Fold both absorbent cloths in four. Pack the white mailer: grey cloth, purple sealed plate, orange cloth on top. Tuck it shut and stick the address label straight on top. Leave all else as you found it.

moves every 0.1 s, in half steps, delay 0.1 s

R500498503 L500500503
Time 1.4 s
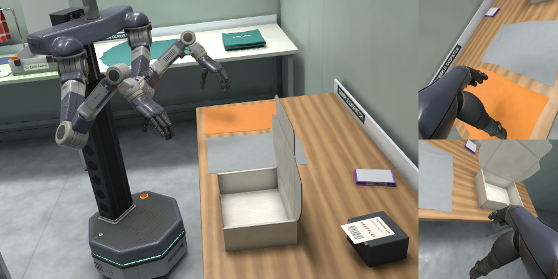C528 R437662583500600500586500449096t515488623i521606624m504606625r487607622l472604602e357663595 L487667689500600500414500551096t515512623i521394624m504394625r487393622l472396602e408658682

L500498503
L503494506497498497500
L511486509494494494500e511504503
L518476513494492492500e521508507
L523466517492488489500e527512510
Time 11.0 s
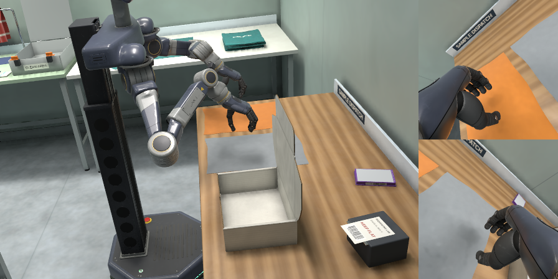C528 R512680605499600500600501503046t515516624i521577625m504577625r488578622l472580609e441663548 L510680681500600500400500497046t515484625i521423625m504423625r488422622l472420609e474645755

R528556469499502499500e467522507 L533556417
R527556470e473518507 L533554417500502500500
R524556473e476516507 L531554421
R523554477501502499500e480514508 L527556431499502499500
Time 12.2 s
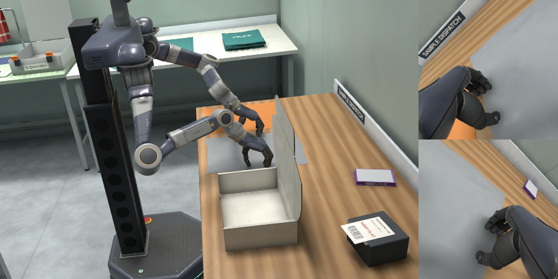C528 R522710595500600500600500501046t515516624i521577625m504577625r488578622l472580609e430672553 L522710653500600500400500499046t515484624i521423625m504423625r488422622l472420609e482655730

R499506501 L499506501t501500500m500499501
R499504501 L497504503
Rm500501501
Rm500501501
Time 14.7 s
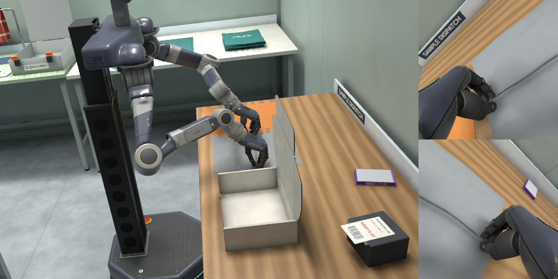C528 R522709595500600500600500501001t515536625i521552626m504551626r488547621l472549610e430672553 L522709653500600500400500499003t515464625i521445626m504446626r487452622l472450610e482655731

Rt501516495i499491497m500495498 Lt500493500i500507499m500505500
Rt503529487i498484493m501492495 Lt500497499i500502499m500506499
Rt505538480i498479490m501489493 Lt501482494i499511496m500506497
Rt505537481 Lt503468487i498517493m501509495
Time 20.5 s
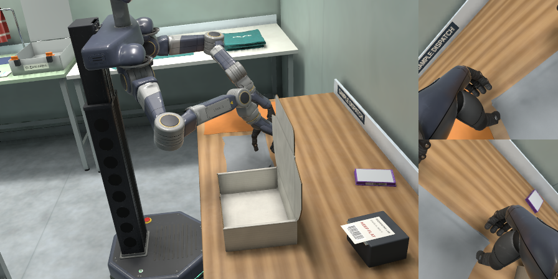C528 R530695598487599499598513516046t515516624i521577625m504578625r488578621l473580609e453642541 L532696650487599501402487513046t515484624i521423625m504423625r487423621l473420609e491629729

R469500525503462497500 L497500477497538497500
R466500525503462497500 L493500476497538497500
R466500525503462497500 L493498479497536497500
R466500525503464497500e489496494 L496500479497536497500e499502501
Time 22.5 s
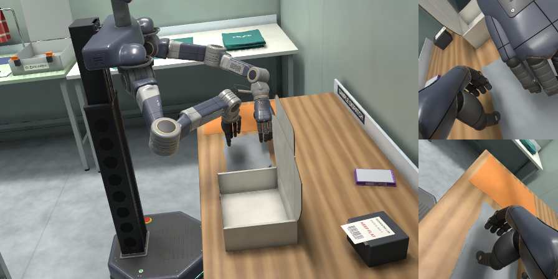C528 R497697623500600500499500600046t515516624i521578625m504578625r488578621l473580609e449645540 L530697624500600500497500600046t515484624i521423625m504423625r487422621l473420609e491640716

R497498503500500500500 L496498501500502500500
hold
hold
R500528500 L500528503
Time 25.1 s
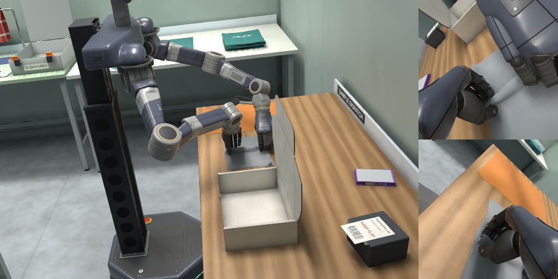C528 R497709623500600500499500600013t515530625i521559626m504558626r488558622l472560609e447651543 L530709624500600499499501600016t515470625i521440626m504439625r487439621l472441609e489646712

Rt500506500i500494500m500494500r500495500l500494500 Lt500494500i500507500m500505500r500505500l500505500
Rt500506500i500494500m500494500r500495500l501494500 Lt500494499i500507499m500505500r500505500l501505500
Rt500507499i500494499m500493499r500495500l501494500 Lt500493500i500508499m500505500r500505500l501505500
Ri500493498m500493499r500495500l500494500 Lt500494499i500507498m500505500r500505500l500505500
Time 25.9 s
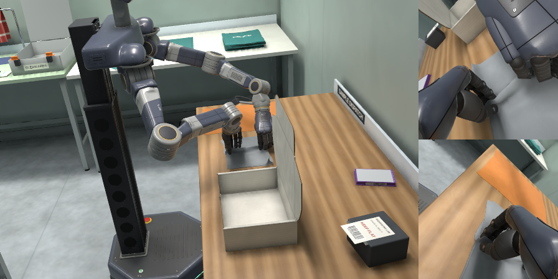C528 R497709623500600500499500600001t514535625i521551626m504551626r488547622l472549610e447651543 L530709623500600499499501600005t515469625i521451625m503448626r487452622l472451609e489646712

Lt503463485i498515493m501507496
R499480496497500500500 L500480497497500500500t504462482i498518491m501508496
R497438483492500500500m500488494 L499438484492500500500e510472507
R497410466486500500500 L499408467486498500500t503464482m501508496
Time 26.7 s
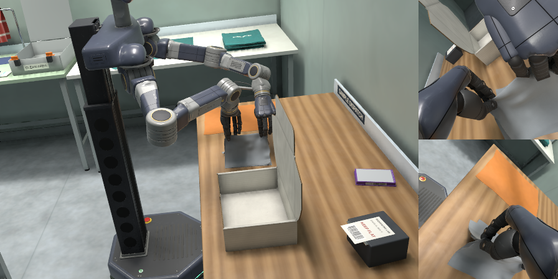C528 R498683608501599484499516599001t515536625i521551625m509552626r487548622l472549610e447632536 L530684609500599484499516599000t517463625i521448626m505450624r487453622l472451609e491638708

R499424442483500500500e492436489 L500424443483500500500e501476465
R499454476486500500500 L499454476486500500500t503464482
R497504528 L497504528
R497544568499500501500 L497544568
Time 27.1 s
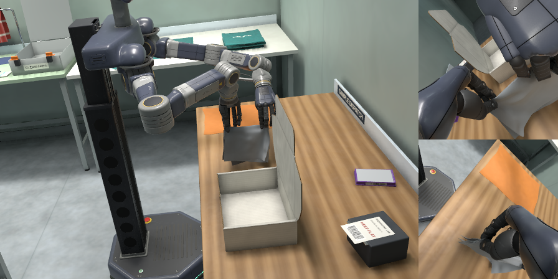C528 R498674601501597475499525597001t515536625i521551625m509552626r487548622l472549610e446623535 L530674602500597475499525597000t517463625i522449626m505450624r487453622l472451609e492635704

R498558581503500500500 L500560582503500500500
R497562582506500500500e549536527 L498562583506500500500e486532562
R496564581506500500500e549536533 L496564581506500500500e484528561
R496564581507500499500e549542538 L494564579506500500500
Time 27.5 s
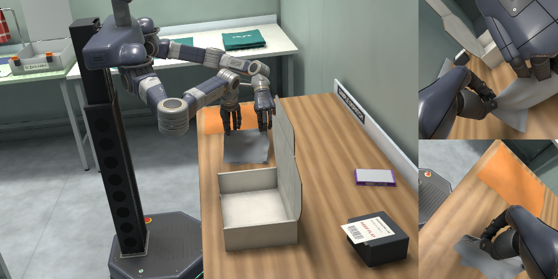C528 R498686618500597477499523597001t515536625i521551625m509552626r487548622l472549610e457629540 L531687619500597477499523597000t517463625i522449626m505450624r487453622l472451609e490643718

R494562582507500499500e547544541 L496564581506500500500
R496562581507500499500e547542547 L497562582506500500500
R496562581506500500500e545540548 L497562582506500500500
R496554575504500499500 L497552574506500500500
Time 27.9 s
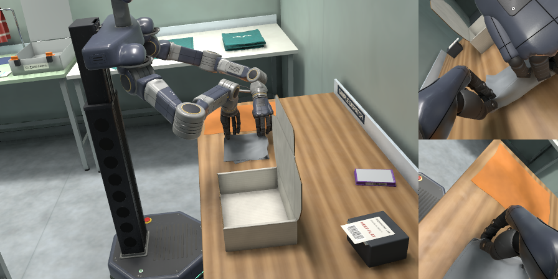C528 R497700635500598481498519598001t515536625i521551625m509552626r487548622l472549610e468638548 L530701636500598481498519598000t517463625i522449626m505450624r487453622l472451609e484650730

R497540565 L496538564
R497524545t504533484i499484492m496489494r500501500l500502500 L496522544t502468485i497518492m499505497r500497500l499498500
R496510521t502516493i500498498m496501498r499510501l498510501 L497510520t500485494i499502499m499495500r500489501l498492501
Rt501495499i501514500m497513499r499519500l499517501 Lt498506499i499488500m499485501r499481501l499481501
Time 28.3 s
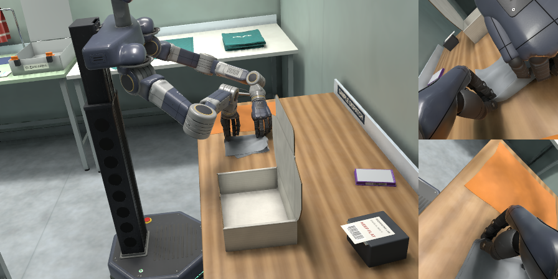C528 R497708647500598482498518598001t514536625i520551625m506552626r487549622l472550610e475644558 L530708648501598482498518598000t518463625i523449626m504450624r487452621l472450609e479655738

Rt501486500i501517500m499514499r500519499l500520500 L499500499t497514500i499486499m500487500r500480500l500480500
Rt501482501i500517499m499514499r501512499l501513499 Lt498518501i499482499m500485501l501489499
Rt500490501i500509500m500508500r501506499l501506499 Lt499510501i499489500m500491501l501493499
Ri500502500l501503499 Lt500503500i500495500m500495501
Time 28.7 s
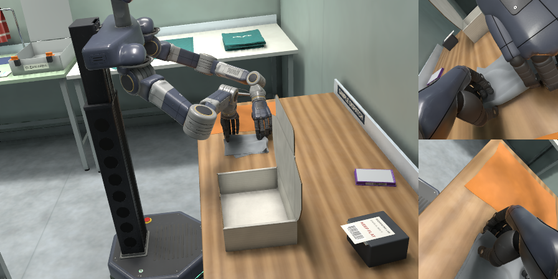C528 R497708647500598482498518598033t515523624i521571625m504569625r487570622l472571610e475644558 L530708648500598483498517598032t515477625i521430625m504430625r487430622l472430609e479655737

Rt500501500r500501500
Ll501499500
hold
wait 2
R500460503t500493500i500507500m500507500r500507500l500507500 L497458506t500506500i500493500m500493500r501493500l500493500
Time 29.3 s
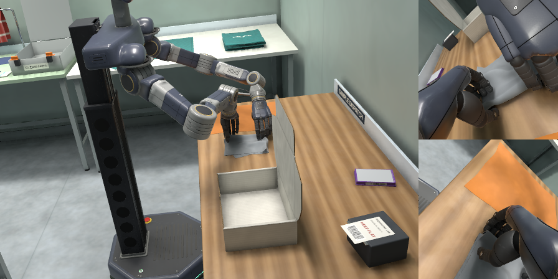C528 R497708647501598482498518598032t515523624i521570625m504570625r487571622l472573609e475644558 L530708648500598483498517598033t515477624i521429625m504429626r487429622l473427609e479655737

R501424504500504500500e513464496 L497424511500498500500e508464523
R506438511501516499500e510470499 L494436531501486501500t500505500e496468544
R511472517503528497500e508488503 L489472551503472503500r500498500l500499500e476486558
R516492521503534497500 L489492562503464503500e463496565
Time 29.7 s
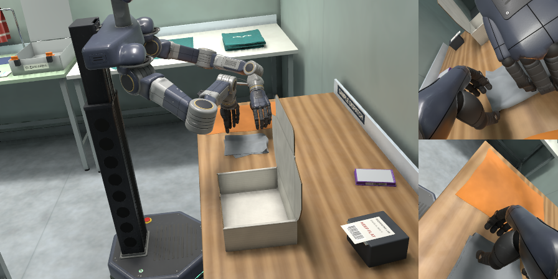C528 R499696649500599484510516598045t515517624i521577625m504577625r487578622l472580609e477639558 L529697654501599484487516598046t515483624i521423625m504422626r488422622l473420609e477650747

R516498521503536497500 L489498568503464503500e457496562
R514502523504538496500 L487500569503464503500e456494558
R514502523504538496500 L487502569503464503500e455494554
R516502521503536497500 L489502568504464504500e456490549
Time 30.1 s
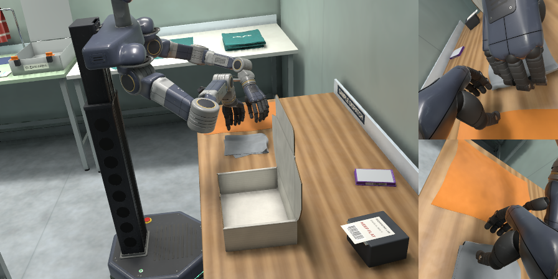C528 R502697654497599487537513592046t515517624i521577625m504577625r487578622l472580609e479640561 L527697670504599486460514591046t515483624i521422625m504422626r488422622l473420609e467649760

R517500520503536497500 L489502568504464504500
R517502520504538496500 L489502568503464503500
R514502523504536496500 L489502568503464503500
R514500523504536496500 L487500566504464504500e456492532
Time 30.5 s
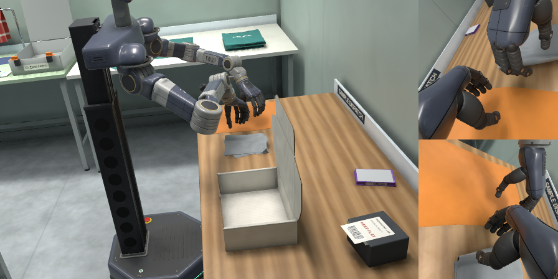C528 R506697659496599490559510580046t515517624i521577625m504577625r487578622l472580609e481643564 L525697683504599489439511579046t515483624i521422625m504422626r488422622l473420609e459648768

R516500521501536496500 L487500566504464504500e458492528
R517502520501536496500 L489502568504464504500e456496524
R516502521503538497500 L490502566503462503500
R516502521504538496500 L490502566503462503500
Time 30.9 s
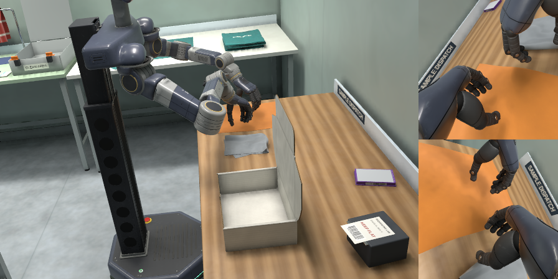C528 R510698664496600493579507561046t515517624i521577625m504577625r487578622l472580609e483648571 L523698698504600493420507559046t515483624i521422625m504422626r488422622l473420609e448647774

R516502521504536496500 L489500568504464504500
R516500521503536497500e515510544 L489500568504464504500
R516500521503536497500e515508547 L490502566504464504500
R516502521503536494500e511510548 L490502566504464504500
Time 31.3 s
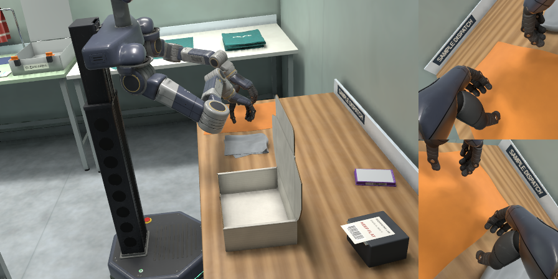C528 R514698669497600496593504537046t515517624i521577625m504577625r487578622l472580609e486651580 L521698713503600496406504534046t515483624i521422625m504422626r488422622l473420609e438649777

R514502520504536496500e510510550 L489502565503464503500
R513504518503536497500 L489504562503464503500
R511510517503534497500 L490508558504466504500e480506500
R510522513503524497500 L493520541504476501500e484506499
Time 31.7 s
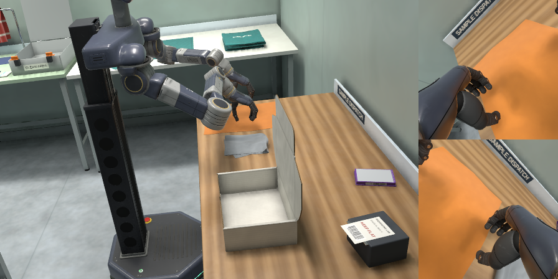C528 R517699673499600499599501510046t515517624i521577625m504577625r487578622l472580609e488654591 L519699728501600498400501507046t515483624i521422625m504422626r488422622l473420609e430651778

R506534506500512497500 L494534525503488500500e486514494
R501544501 L497544511501496501500
R499548499500502500500 L499546501
R499530499 L497532497
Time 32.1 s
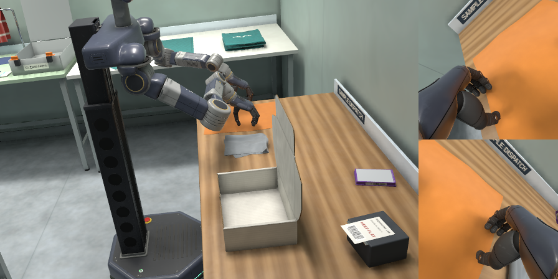C528 R519707675500600499600500501046t515517624i521577625m504577625r487578622l472580609e487657596 L518707733500600500400500499046t515483624i521422625m504422626r488422622l473420609e426654777

R499510499
hold
hold
Rt500504500i500497500m500496500r500496500l500495500 Lt500496500i500504500m500504500r500504500l500504500
Rt500505500i500496500r500495500l500494500 Lt500495500i500505500m500505500r500505500l500505500
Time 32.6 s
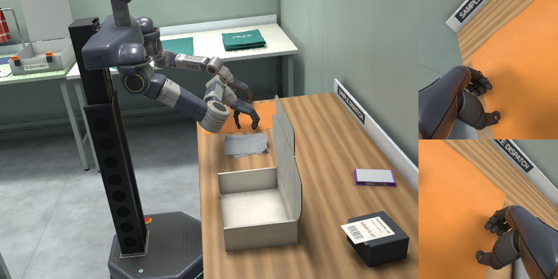C528 R519710675500600500600500501045t515517624i521577625m504577625r487578622l472579609e486659596 L518710733500600500400500499046t515483624i521423625m504423625r488422622l473420609e426656776

Rt500505500i500496500m500496500r500495500l500494500 Lt500495500i500505500m500505500r500505500l500505500
Rt500504500i500496500m500496500r500495500l500494500 Lt500495500i500505500m500505500r500505500l500505500
Rt500504500i500496500m500496500r500495500l500494500 Li500505500m500505500r500505500l500505500
Rt500504500i500496500m500496500r500495500l500495500 L497504500t501496500i500505500m500505500r500505500l500505500
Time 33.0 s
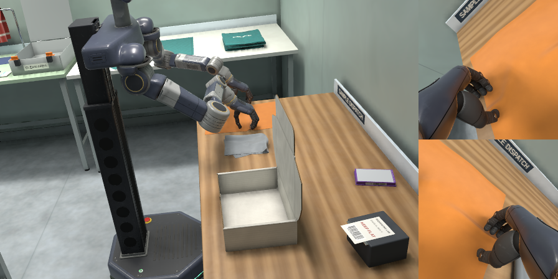C528 R519710675500600500600500501035t515521624i521572625m504572625r487571622l472571609e486659596 L518710733500600500400500499034t514478624i521429625m504429625r488429622l472428609e426656776

Rt500504500i500496500m500496500r500495500l500495500 Lt501495500i500505500m500504500r500505500l500505500
Rt500504500i500496500m500496500r500495500l501495500 Li500505500m500504500r500505500l500505500
Rt500505500i500496500m500496500r500495500l501495500 Lt500495500i500505500m500504500r500506500l500505500
Rt500505500i500496500m500496500r500495500l500495500 Lt500495500i500505500m500504500r500506500l500505500
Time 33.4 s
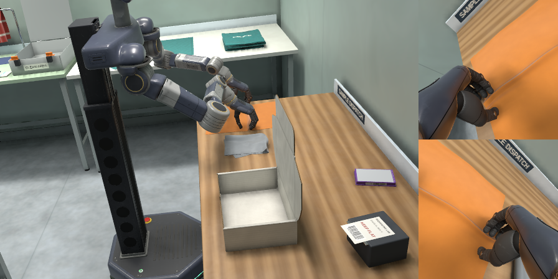C528 R519710675500600500600500501028t515524624i521567625m504567625r487565622l472565609e486659596 L518710733500600500400500499026t515475625i521434625m504434625r488435622l472433609e426656776

Rt500505500i500496500m500496500r500495500l500496500 Lt500494500i500505500m500504500r500506500l500505500
Rt500505500i500496500m500496500r500495500l500495500 Lt500494500i500505500m500504500r500506500l500505500
Rt500505500i500496500m500496500r500495500l500495500 Lt500494500i500505500m500504500r500506500l500505500
Rt500505500i500496500m500496500r500495500l500495500 Lt500494500i500505500m500504500r500506500l500505500
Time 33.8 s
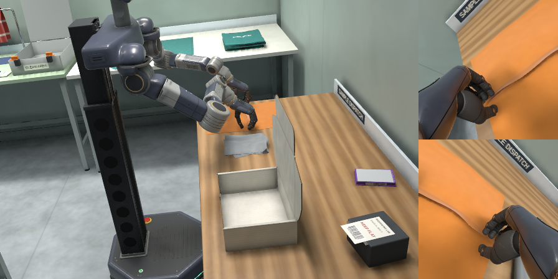C528 R519710675500600500600500501016t515530625i521561625m504561625r487558622l472558609e486659596 L518710733500600500400500499013t515469625i521441626m504440625r488444622l472441609e426656776

Rt500506500i500496500m500496500r500495500l500495500 Lt500494500i500506500m500504501r500506500l500506500
Rt500506500i500496500m500495500r500494500l500495500 Lt500493499i500506499m500505500r500506499l501506500
Rt500506500i500496500m500495500r500494500l500495500 Lt500493499i500507499m500505500r500505499l501506500
Rt500506500i500496500m500495500r500495500 Lt500493500i500507499m500506500
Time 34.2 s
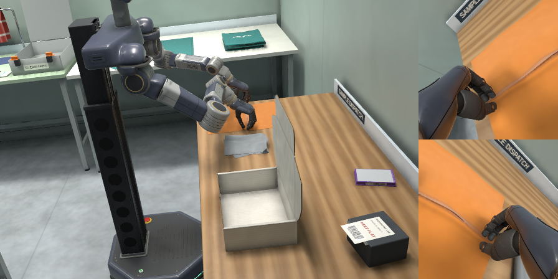C528 R519710675500600500600500501005t515536625i521557625m504556625r487551622l472552609e486659596 L518709733500600500400500499003t515463625i522445626m504445626r488451622l472448610e426656776

Rt500507499i500495500m500495500 Lt500499499i499502499m500506499r500501500
Rt500508499i500495500m500494500 Li499501499m500507499
Rt500503499i500494499m500494499 Lt501482494i499510496m500505497
Rt500505499i500496499m500498499 Lt503468488i499515494m501506496
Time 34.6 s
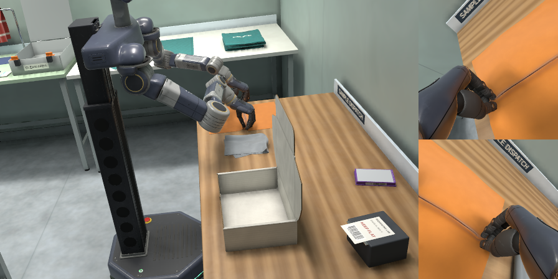C528 R519709675500600500600500501000t515538626i521554626m504553626r487547622l472549609e486659596 L518709733500600500400500499001t515465625i521449626m504450626r488453621l473451609e426656776

Rt501519494i499491497m500495497 Lt505458480i498520490m501508494
Rt503532486i498485493m500492495 Li495519491
R494498497t504539479i498479490m501489494 L494498500
R480464497500500508500i498479490e510484499 L482464501501500510500m501509496
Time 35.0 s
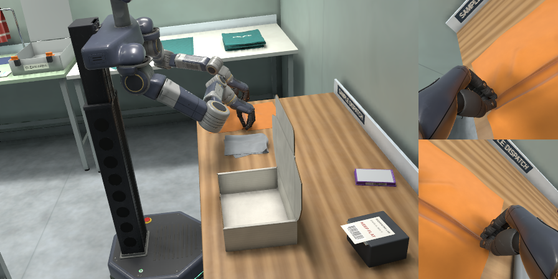C528 R519709675500600500600500501000t515540625i521553626m504551626r487547622l472549609e486659596 L518709733500600500400500499000t516460625i523449626m504451624r488453621l473451609e426656776

R465426496500500517500t505537480e516474501 L465426501500500517500i496522490
R446410497500500520500e516472507 L446410497500500517500
R432418497499498518500e514476514 L431416496501500518500
R424426497499498518500e513482518 L424424497500500520500
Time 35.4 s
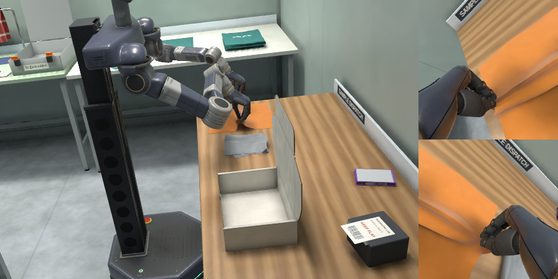C528 R509694675489599500599511501000t516541625i522553626m506551626r487547622l472549609e490653597 L509695733489599500401489498000t515460625i522449626m505450625r488453621l473451609e425645781

R421430497499500518500e518470518 L421428497500500520500
R419430498499500518500e527444518 L418430497500502520500
R419430498500500520500e530424518 L418430497500502520500
R418430497500500520500e528414517 L418428497500500520500
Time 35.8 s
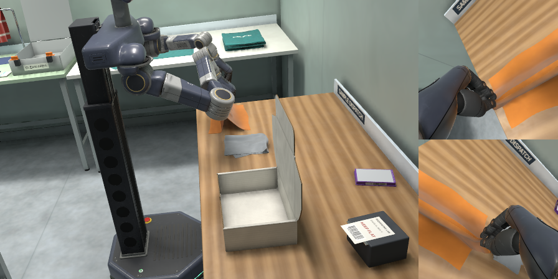C528 R492679675476597500597524501000t516541625i522553626m506551626r487547622l472549609e495642602 L492680733476597500403476499000t515460625i522448626m505450625r488453621l473451609e419634785

R419430496499500518500e524408518 L417428496500500520500
R419430496499500518500e518406516 L417430496500500520500
R428438498500500520500e510412513 L426438497500502520500
R469470500500500514500e504432496 L469470497500502514500
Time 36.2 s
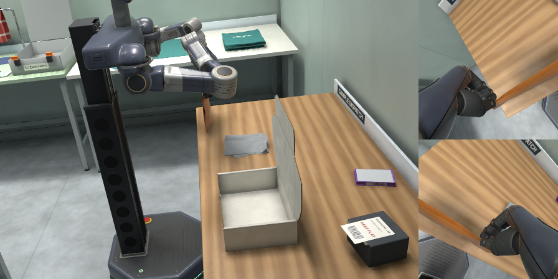C528 R475664674463593499593537501000t516541625i522553626m506551626r487547622l472549609e498623605 L474665733463593500407463498000t515459625i522448626m505450625r488453621l473451609e413625786

R518506499500500508500e500460475 L517506497500500508500
R557536497500500503500e499484465 L555536499500500503500
R574554497500500497500e499504467 L574554497500500497500
R575562499501500493500 L575560499500500494500
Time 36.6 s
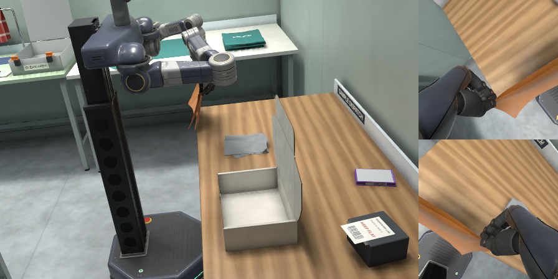C528 R480667675459591499591541501000t516541625i522553626m506551626r487547622l472549609e498618599 L480668733459591499409459499000t515459625i522448626m505450625r488453621l473451609e422626786

R574562500503500492500 L572560499500500492500
R574562500501500490500e497524486 L571562500501500490500e540532492
R574564500501500490500e497534492 L572562499501500490500e542528489
R575564499501502490500 L575562499501502490500e541532487
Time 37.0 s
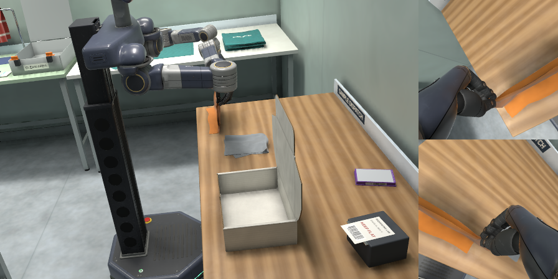C528 R497681675464593499593536501000t516541625i522553626m506551626r487547622l472549609e498625596 L496682733463593499407463499000t515459625i522448626m505450625r488453621l473451609e432633784

R575566499500502492500 L575562499500502489500e544532482
R575564499500500492500 L575562499500500489500
R574564500501500490500 L574562500501500490500
R575562499501500490500 L574560500501500490500
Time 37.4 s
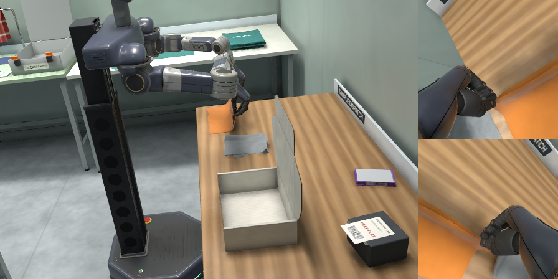C528 R514695675469595499595531501000t516541625i522553626m506551626r487547622l472549609e497631597 L513696733469595500405469499000t515459625i522448626m505450625r488453621l473451609e442640779

R572558499501500490500 L572556499499500490500
R564544499 L564542499e541518476
R554528500t504536481i497479490 L552526499501498496500t504464481e540506480
R531514500t502524488i498488494m499497497r500506500l499505501 L531512500501498496500t503475488i498511495m499502497r499494501l498495501
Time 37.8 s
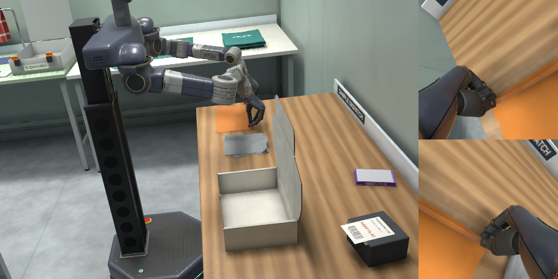C528 R527706675473596499596527501000t516541625i522553626m506551626r487547622l472549609e496636599 L527707733472596499404472500000t515459625i522448626m505450625r488453621l473451609e448644775

R507504499500500497500t500501497i499506500m498510500r500513500l499514501 Lt501498497i499496499m499489500r499486501l497485501
Rt499484499i499515500m499516500r499520500l500520500 Lt500516500i499485500m499482500r500483501l500479500
Rt499480500i499516500m500513500r500514500 Lt500520501i499484500m500486500r500482500
R499498499i500512499m500511500r501509500l501507499 Lt500518501i499486499m500489500r501489499l501493499
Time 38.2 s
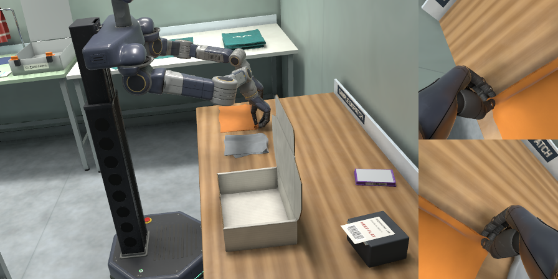C528 R531708675474597499597526501014t515534624i521563626m504563625r487564622l471566610e496637600 L531708734474597500403474499014t515466624i521438626m504436625r487437622l471433610e451645774

Rt500493500i500504499r501505500l501505499 Lt500507500i500494499m500495500l501496499
Rt500499500m500503500 Lt500501500
hold
hold
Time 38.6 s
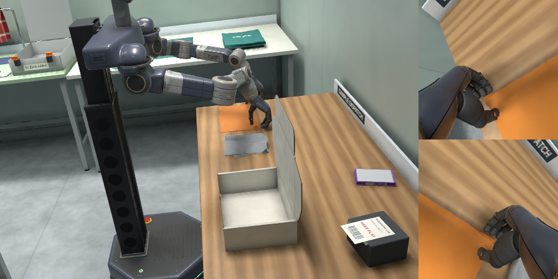C528 R531708675474597499597526501033t515523624i521571625m504570625r488571622l472573609e496637600 L531708733474597500403474499033t515477625i521429625m504429625r488429621l473427609e451645774

Li499500500
hold
Li500501500
hold
hold
L499498496
R499498496
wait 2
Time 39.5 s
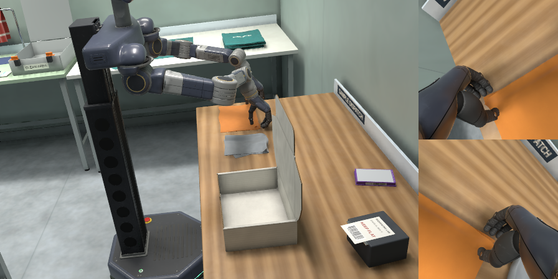C528 R531708675474597499597526501032t515523624i521571625m504570625r488571622l472573609e496637600 L531708733474597500403474499033t515477625i521430625m504429625r488429621l473427609e451645774

hold
R490458499501500487500t500493500i500507500m500507500r500507500l500506500e504472487 L492456497501500487500t500507500i500493500m500493500r500493500l500493500
R482422501501498476500e507454482 L486420494501504476500
R473434507501486479500i500505500l500505500e504464484 L486432489499516479500t500505500
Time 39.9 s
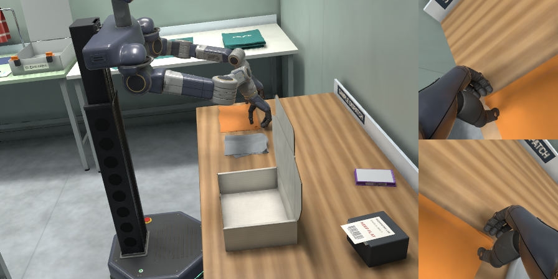C528 R531702675480598500598520501040t515520624i521574625m504574625r488575622l472576609e497631598 L531702733480598500402480499040t515480625i521426625m504425625r488425621l473423609e447643777

R470468516501472490500 L490466482496528490500
R472490520503464497500 L496490476497536497500
R472500523504462499500 L499500473499538499500
R469502523503462497500 L499500473497538497500
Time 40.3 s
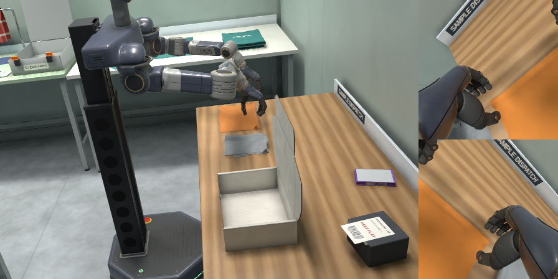C528 R526695678488599498597512519046t515516624i521577625m504577625r488578622l472579609e497629596 L529696730488599501402488517046t515483625i521423625m504422625r488422621l473420609e445642778

R465500521503462497500e500496494 L494500475497536497500
R465498521503462497500 L493498476497536497500
R467498521503462497500 L494498475497538497500e510500496
R470500521504464499500 L496500473497538497500e514498494
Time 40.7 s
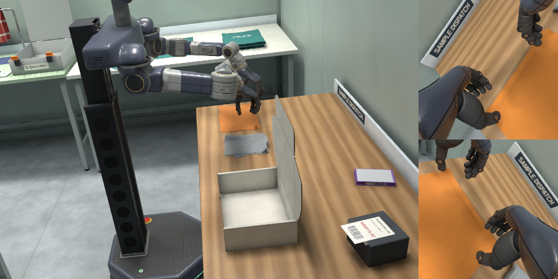C528 R519696684491600497588510547046t515516624i521577625m504577625r488578622l472579609e497629594 L529696724490599502411490544046t515483625i521423625m504422625r488422621l473420609e445643777

R467502521504464499500 L496502473497538497500
R467500521503462497500 L496500473497536497500
R467500521503462497500 L494498475497536497500
R466500523503464497500 L494500475497538497500
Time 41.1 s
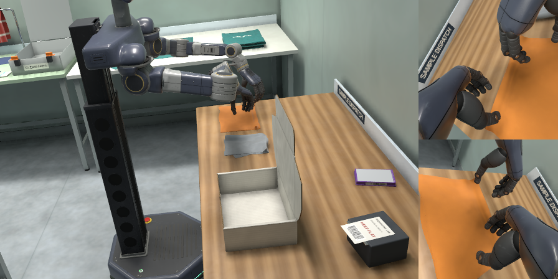C528 R513696689493600497571507570046t515516624i521577625m504577625r488578622l472579609e497630593 L529696719493600503427493568046t515483625i521423625m504422625r488422621l473420609e448644776

R467500521503464497500e501496507 L496500476497538497500
R469500523504462499500e501496507 L496500476499538499500
R469500523504462499500e501500507 L497500475499536499500
R467500521503464497500 L496500473497536497500
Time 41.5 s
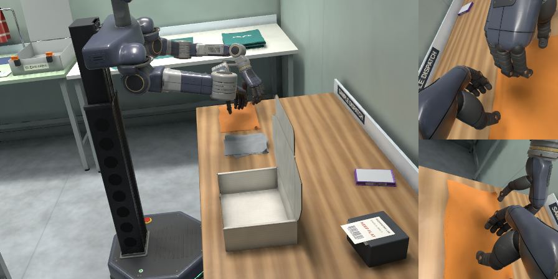C528 R506696694496600497549504587046t515516624i521577625m504577625r488578622l472579609e497630595 L528697714496600503449495586046t515483625i521423625m504422625r488422621l473420609e452645773

R467498521503464497500 L494498475497538497500
R467498521503462497500 L494498475497538497500
R467500521503462497500 L496500473497536497500e531496480
R467500521504464499500 L496500473497536497500
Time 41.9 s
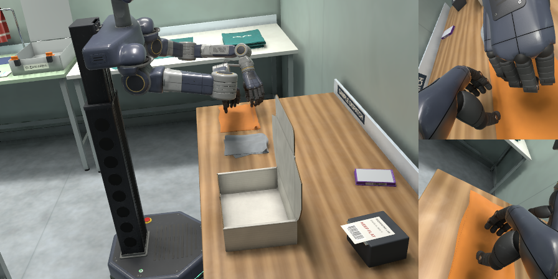C528 R499697699499600498523502597046t515516624i521577625m504577625r488578622l472579609e497631597 L527697708498600501476498597046t515483625i521423625m504422625r488422621l473420609e457647769

R470500518504466499500 L496500476499534499500
R480500511501478499500 L496500484499522499500
hold
hold
